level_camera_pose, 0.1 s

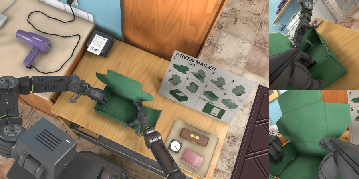R 0 1376 381, -77 55 33, 32 -10 94, 81, tips 16 -26 94, 17 104 94, 4 105 96, -8 106 92, -25 102 74. L -159 1401 459, 16 99 2, -94 15 31, 22, tips 13 -21 104, 20 -55 105, 5 -56 105, -9 -34 54, -18 -32 50. Base. Camera 2230, 2 94 35, 100 -2 0
R500844345423555533532490594081t500500500i500500500m500500500r500500500l500500500 L460850365516599502406515531022t500500500i500500500m500500500r500500500l500500500 B500500500

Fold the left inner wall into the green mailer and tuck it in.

R500845345423555532532490594081t497501501i500500501m500500501r497499500l500499501 L460850364515599500407514533022t500503500i500504500m500502500r500501502l501500499
